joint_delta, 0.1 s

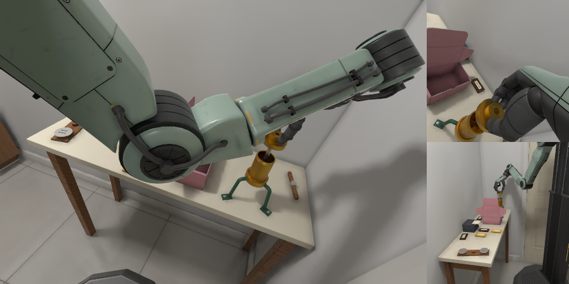R joints 85 29 89 39 -107 -67, 255 -535 283, 0 0 -100, 100 -5 0, 30, tips 19 33 148, 31 81 149, 8 81 149, -13 51 67. Torso joints 810. Base. Camera -107 -226 555, 74 -27 -62, -20 -96 18

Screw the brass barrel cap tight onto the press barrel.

R499494492497511492485t502520494i499489497m500490497r500500500 B500500500
